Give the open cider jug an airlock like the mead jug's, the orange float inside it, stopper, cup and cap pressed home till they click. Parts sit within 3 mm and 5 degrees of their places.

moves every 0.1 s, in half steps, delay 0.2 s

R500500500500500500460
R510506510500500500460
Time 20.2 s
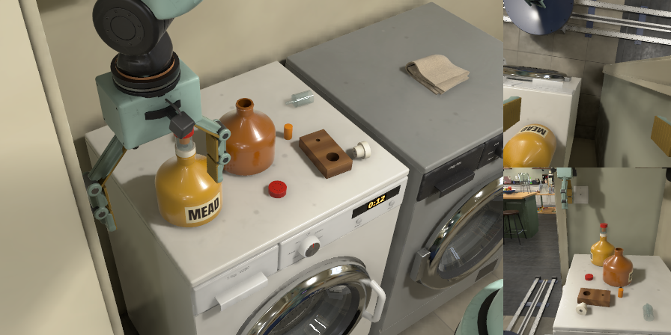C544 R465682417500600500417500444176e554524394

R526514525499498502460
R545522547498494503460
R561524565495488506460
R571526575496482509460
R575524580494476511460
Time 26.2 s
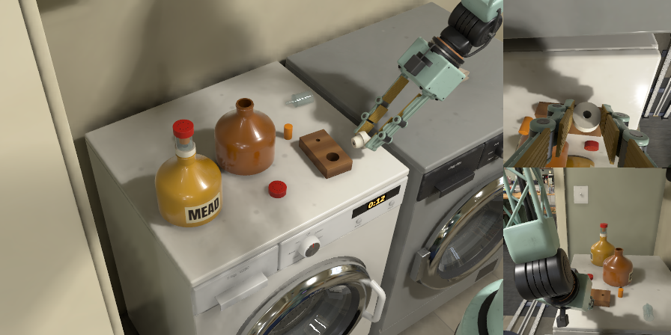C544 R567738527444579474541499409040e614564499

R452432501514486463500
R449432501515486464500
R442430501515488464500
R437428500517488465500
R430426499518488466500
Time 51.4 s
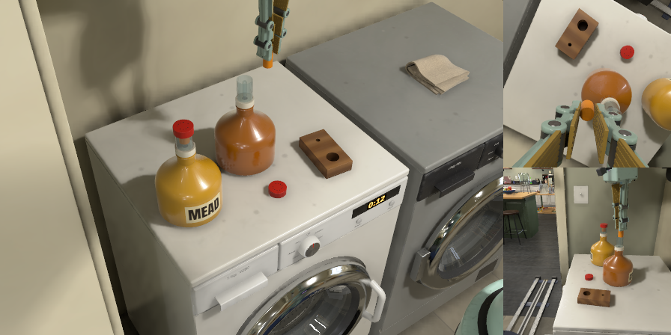C544 R504680528493600507439502421020e568531442

R462532481496506502500
R483526492
R497510498498502503500
hold
hold
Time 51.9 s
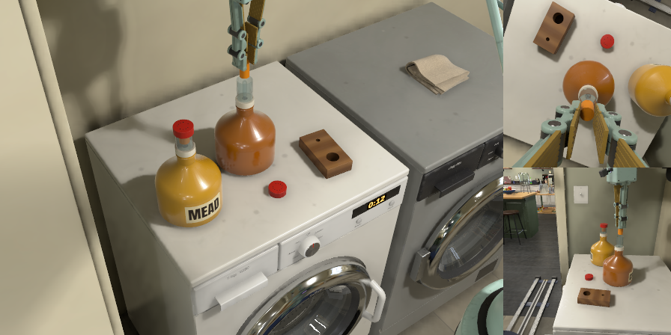C544 R495684523494600505434500425020e562534443

R498510499
R498516499
R498522499
R500520500
R500522500502500501500
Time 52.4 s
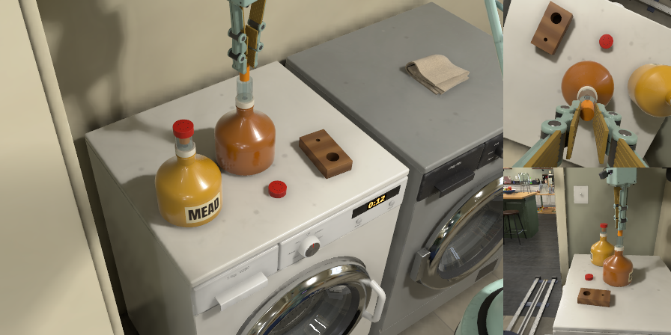C544 R495687523495600505434500425020e561535444

R500522500
R500520500
R500516500
R500514500
R500510500500500500513
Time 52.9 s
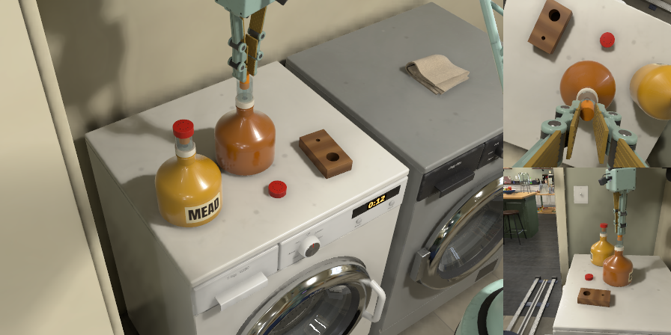C544 R495692523494600505434500425020e560536446

hold
hold
hold
hold
hold
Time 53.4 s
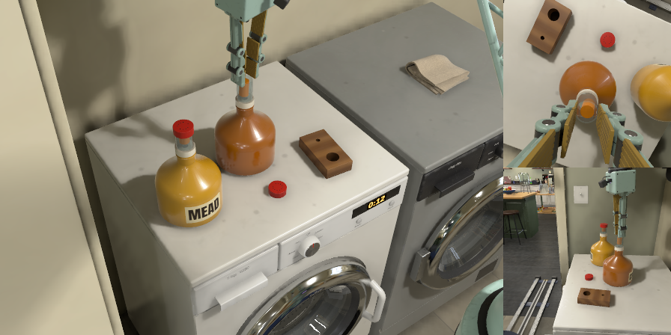C544 R495693523494600505434500425034e559536446

hold
hold
hold
R505480494500500500532
R512464484
R530464457
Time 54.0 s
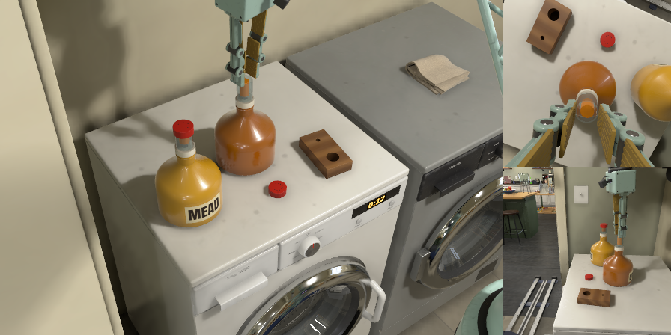C544 R495693523494600505434500425034e560536445

R544488436
R551520423
R551544423
R544568436
R539578442
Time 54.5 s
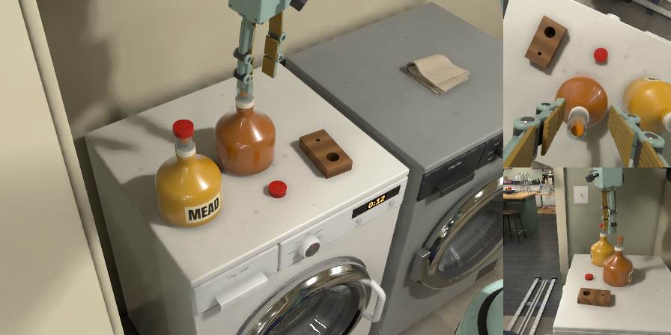C544 R504691509493600506434500425066e567529435

R530590455
R524596463
R517600475
R513602480
R509602484
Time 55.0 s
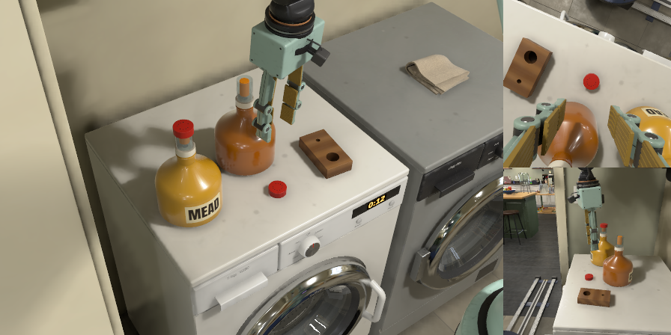C544 R513713496494600506434500425066e561533441

R508596486
R504580491
R502558497
R500530500
hold
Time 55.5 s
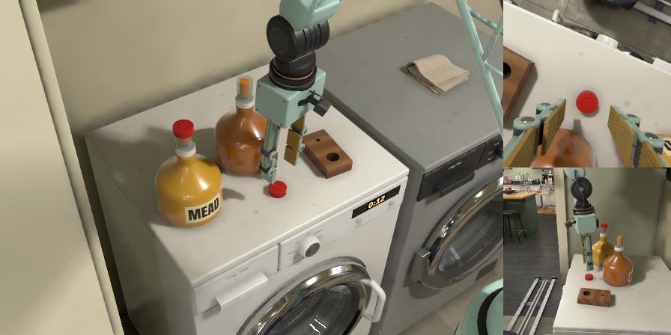C544 R515737493494600505434500425066e550545454

hold
hold
R499516502
R499530502
R498540503
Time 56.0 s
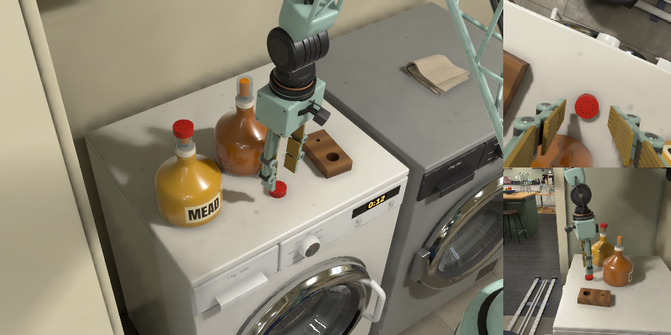C544 R515739493494600505434500425066e548546455

R497538500
R497532500
R499524502500500500460
R499512502500500500460
R500506500502500501460
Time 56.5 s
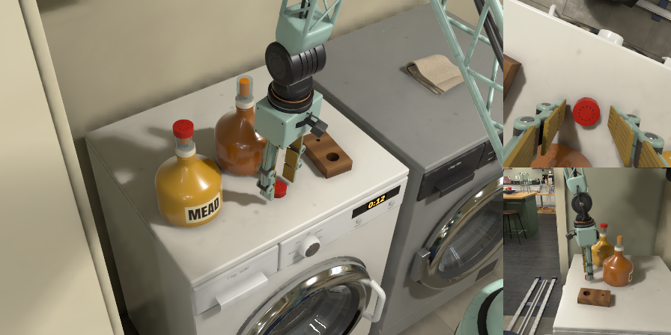C544 R514749494494600505434500425066e543553461

R500502500502500501460
R500500500500500500460
hold
hold
hold
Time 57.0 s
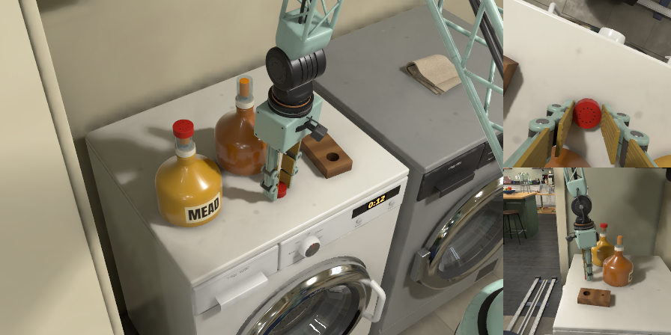C544 R514750494494600505434500425041e543553462

hold
R500480500
R499454502
R496426505
R493412512
R489402517
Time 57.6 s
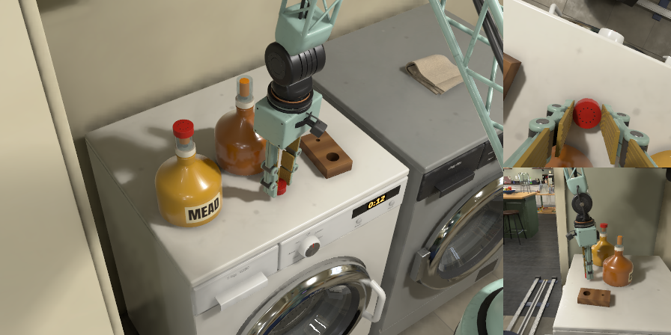C544 R514743494494600506434500425041e547547456

R488396519
R485398519
R485398519
R485398523
R482398527
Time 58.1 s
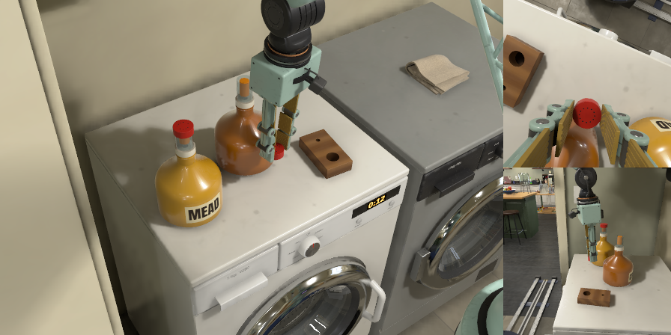C544 R511718498494600506434500425041e560534442

R481402531
R478404536
R469414547
R462426559
R455456572
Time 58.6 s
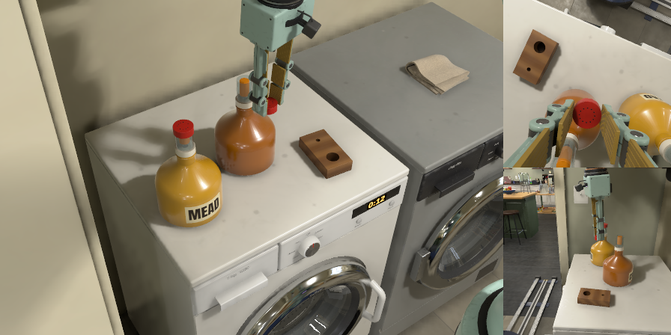C544 R506692506494600505434500425041e568528434

R453486575
R460516562
R474532541
R488526519
R498512506
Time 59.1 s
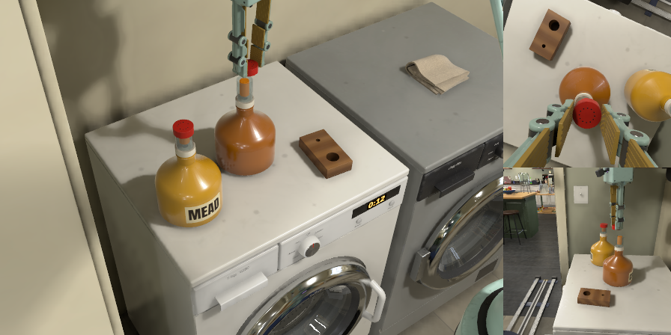C544 R496686522495600503434499425041e561535444

hold
hold
hold
hold
R500508500
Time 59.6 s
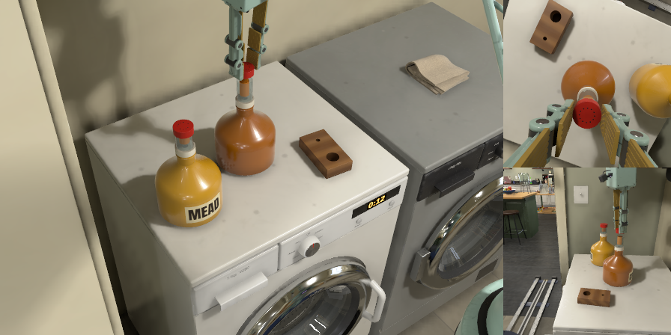C544 R495688523494600505434500425041e561535444

R501514498
R500520500
R500518500
R498518499
R500518497
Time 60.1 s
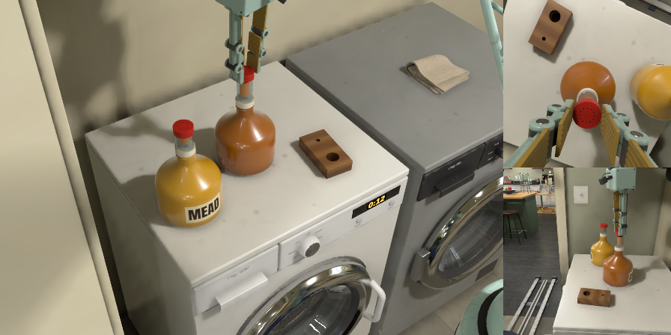C544 R495691523494600505434500425041e560536446

R500516500502500501500
R500514500
R500510500
R500510500
R500510500
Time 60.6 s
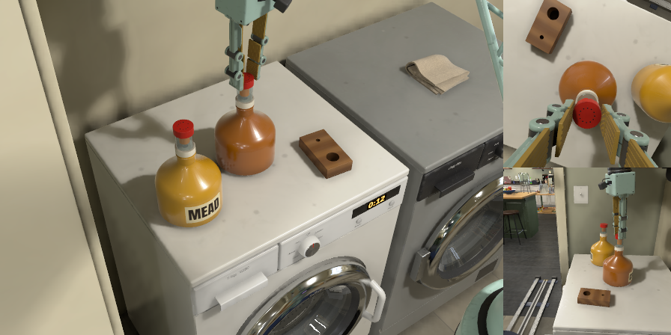C544 R495695523494600506434500425041e559537447

R500514500
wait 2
R500508500
R500504500
R500500500
R500496500
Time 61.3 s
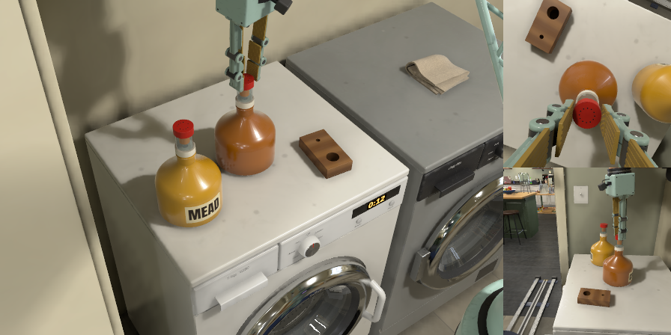C544 R495696523494600506434500425041e559537447

hold
hold
R500498500500500500510
R500500500500500500517
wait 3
R500496500500500500532
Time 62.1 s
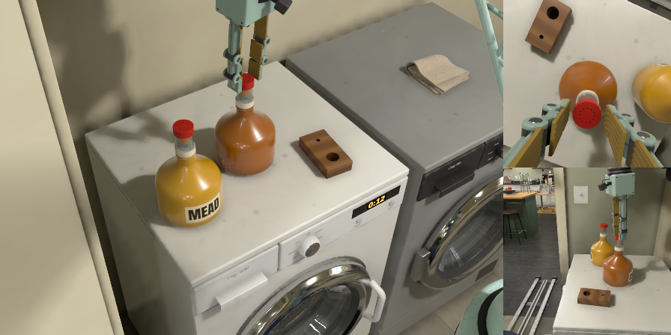C544 R495696523494600506434500425058e559537447

R502480497
R505458494
R512434481
R520424470
R531424453
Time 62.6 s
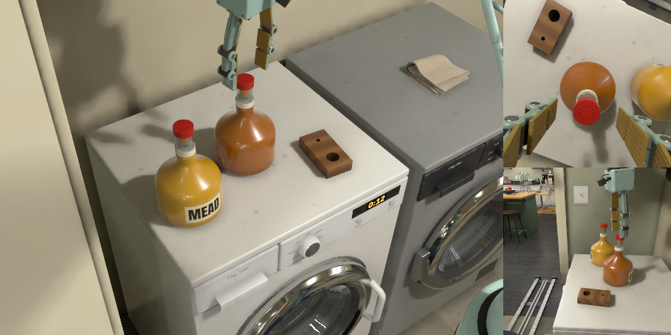C544 R496688521493600506434500425090e562534443

R537436445
R536454447
R529470459
R517486478
hold
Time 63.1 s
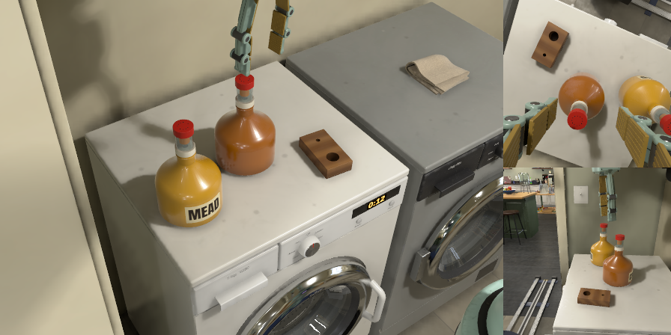C544 R504673509493599507434501425090e574524428

R500502500
hold
hold
hold
hold
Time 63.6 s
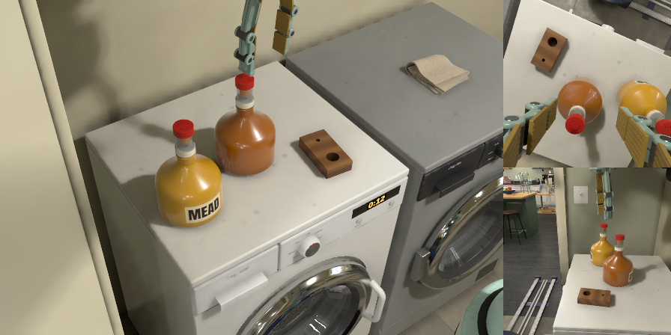C544 R505672508494600506434500425090e574524427

hold
hold
hold
hold
hold
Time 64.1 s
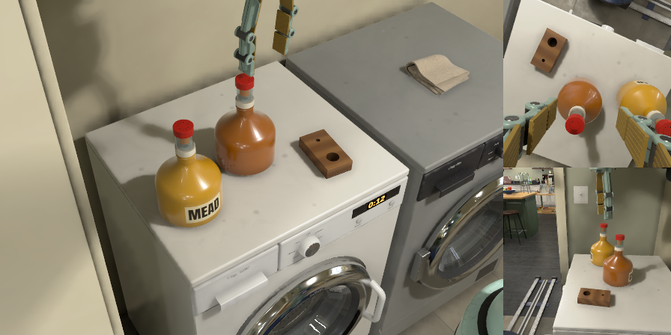C544 R505673508494600506434500425090e574524427

hold
hold
hold
hold
hold
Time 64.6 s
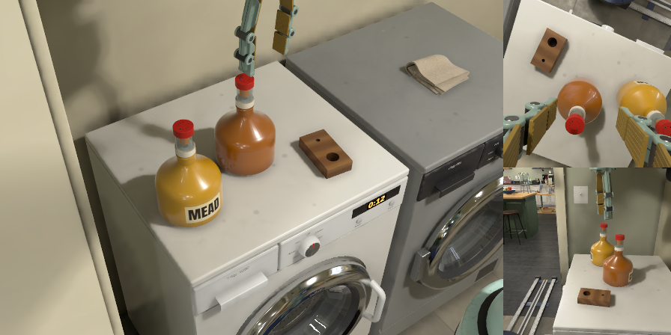C544 R505673508494600506434500425090e574524427

done
